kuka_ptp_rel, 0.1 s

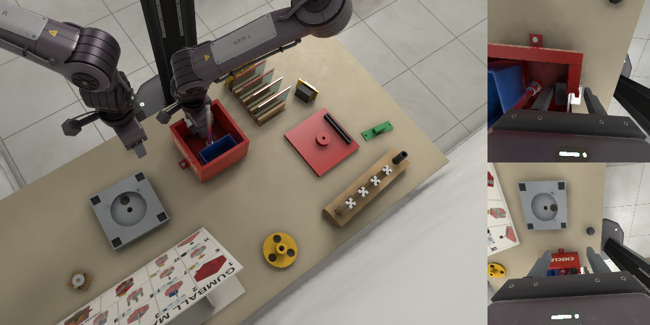R joints 103 32 -116 107 -68 5 49, 441 -121 1001, 0 1 -100, -91 -42 0, 69. L joints 80 12 -122 99 -57 -15 110, 345 27 839, 0 0 -100, -91 -42 0, 60. Torso joints 838. Base. Camera 816 9 1783, -34 13 -93, 18 98 7

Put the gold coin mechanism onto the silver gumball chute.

L: PTP_REL {A1 1.24, A2 0.71, A3 1.10, A4 1.78, A5 -1.45, A6 0.50, A7 0.98}
